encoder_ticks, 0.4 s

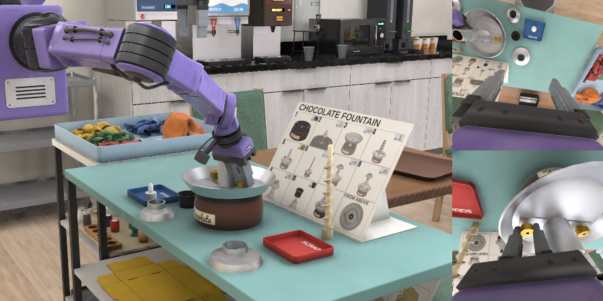R joints 98 77 55 115 -100 -49 40, 495 -327 120, 40 14 -91, -34 94 0, 25. L joints 144 -10 35 60 19 -102 67, 534 -11 462, 0 0 -100, 0 100 0, 94. Torso joints 824. Base. Camera -310 -1543 537, 51 83 -23, 85 -53 0
3165,2927,2678,3353,913,1492,2498,25,3685,1929,2441,2727,2269,884,2809,94,824,0,0,2048

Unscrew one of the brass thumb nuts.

3154,2896,2700,3216,1346,1459,1703,17,3686,1931,2441,2728,2269,884,2809,94,823,0,0,2048
